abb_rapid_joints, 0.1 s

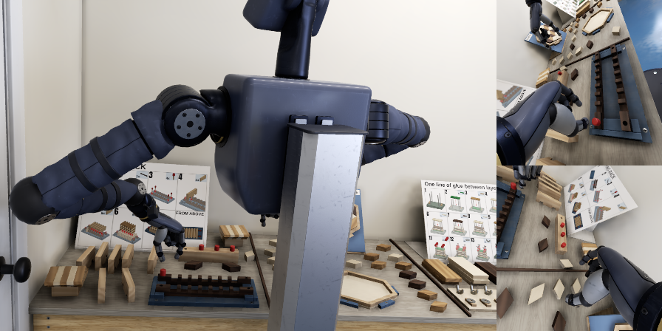R joints 77 66 -118 128 30 -34 48, 389 -187 993, 0 -1 -100, 73 68 0, 47, tips 15 4 125, 15 89 125, 6 44 74, -10 40 66, -22 39 60. L joints 10 58 -44 120 72 -51 -42, 334 169 947, 0 -2 -100, -17 99 -2, 15, tips 15 -26 124, 15 -68 125, 7 -44 67, -10 -42 59, -22 -41 54. Torso joints 877. Base. Camera -812 469 1491, 89 -40 -22, -39 -92 9
T_ROB_R: MoveAbsJ [77.5,66.0,-117.7,127.6,29.8,-33.7,47.8], vmax, fine, tool0;
T_ROB_R: g_MoveTo 46.8;
T_ROB_R: Set_thumb [14.9,4.5,124.6];
T_ROB_R: Set_index [14.8,89.1,125.1];
T_ROB_R: Set_middle [6.2,43.5,73.9];
T_ROB_R: Set_ring [-9.8,40.0,65.6];
T_ROB_R: Set_little [-21.7,38.7,59.8];
T_ROB_L: MoveAbsJ [10.1,57.7,-44.0,119.6,71.6,-51.3,-42.4], vmax, fine, tool0;
T_ROB_L: g_MoveTo 14.8;
T_ROB_L: Set_thumb [14.9,-26.3,123.7];
T_ROB_L: Set_index [15.3,-68.4,125.2];
T_ROB_L: Set_middle [6.7,-43.7,66.5];
T_ROB_L: Set_ring [-9.8,-41.5,59.3];
T_ROB_L: Set_little [-22.2,-40.7,53.9];
Set_torso [876.8];
Set_base [0.0,0.0,0.0];

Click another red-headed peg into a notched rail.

T_ROB_R: MoveAbsJ [77.5,66.0,-117.7,127.5,29.8,-33.6,47.8], vmax, fine, tool0;
T_ROB_R: g_MoveTo 47.1;
T_ROB_R: Set_thumb [15.0,4.7,124.7];
T_ROB_R: Set_index [14.8,89.7,125.1];
T_ROB_R: Set_middle [6.2,43.8,73.7];
T_ROB_R: Set_ring [-9.8,40.0,65.8];
T_ROB_R: Set_little [-21.4,39.1,59.4];
T_ROB_L: MoveAbsJ [17.3,48.8,-46.1,117.9,66.7,-58.5,-35.8], vmax, fine, tool0;
T_ROB_L: g_MoveTo 15.1;
T_ROB_L: Set_thumb [15.0,-25.0,123.7];
T_ROB_L: Set_index [15.3,-68.0,125.1];
T_ROB_L: Set_middle [6.7,-43.4,72.4];
T_ROB_L: Set_ring [-9.8,-40.5,63.5];
T_ROB_L: Set_little [-21.8,-39.8,57.1];
